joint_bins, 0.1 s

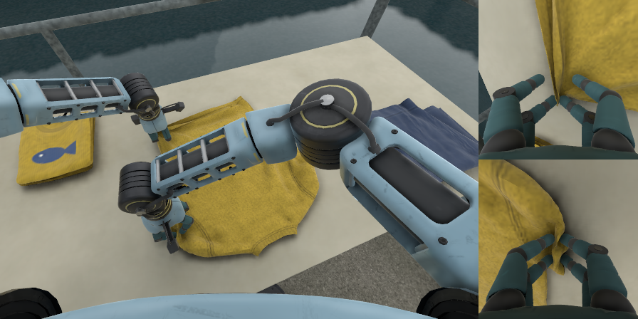R joints 86 -20 -113 82 -91 69 165, 287 161 17, 1 -1 -100, -46 89 -1, 6, tips 18 -13 131, 19 10 131, -19 10 131, -19 -15 131. L joints 91 39 -118 84 -108 56 -103, 587 250 28, 32 12 -94, -87 -35 -34, 40, tips 19 28 131, 19 -28 131, -19 -8 130, -19 9 130. Torso joints 693. Base. Head 0 57. Camera 123 1 579, 54 0 -84, 0 -100 0

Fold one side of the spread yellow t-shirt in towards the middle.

128 128 128 128 128 128 128 1 128 129 128 128 127 128 128 127 128 128 128 128 128 128 128 128 128 128 128 91 128 128 128 128 128 128 128 128 128 128 128 128 128 128 128 128 128 128
